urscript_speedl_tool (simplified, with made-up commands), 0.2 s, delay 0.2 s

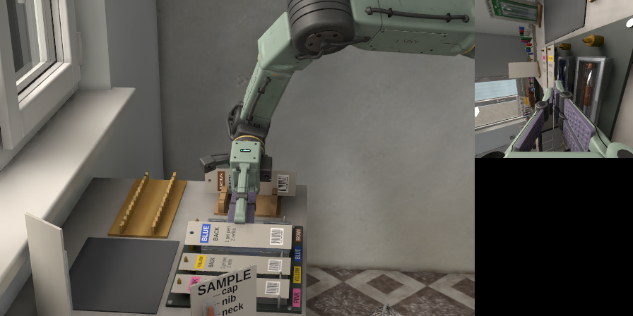R 5 588 1122, -9 37 -92, 3 93 37, 0. Base. Camera 633, 0 39 92, 100 0 0

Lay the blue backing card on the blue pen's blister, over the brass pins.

speedl(in_tool([0.001, 0.016, 0.002, 0.00, 0.00, 0.00]), a=5)
rq_move(255)
set_base([0.000, 0.000, 0.00])
